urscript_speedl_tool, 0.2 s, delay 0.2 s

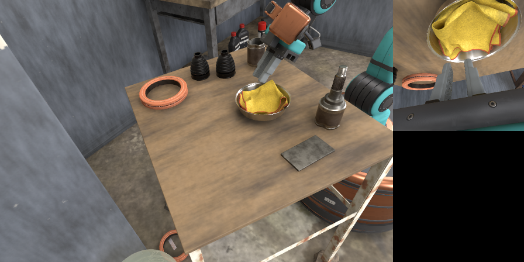R 123 390 602, -56 80 -20, 33 0 -94, 20. Camera 1297, -9 69 72, 99 13 0

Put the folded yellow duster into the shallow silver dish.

speedl(in_tool([0.001, 0.002, -0.004, 0.01, -0.01, 0.00]), a=5)
rq_move(209)
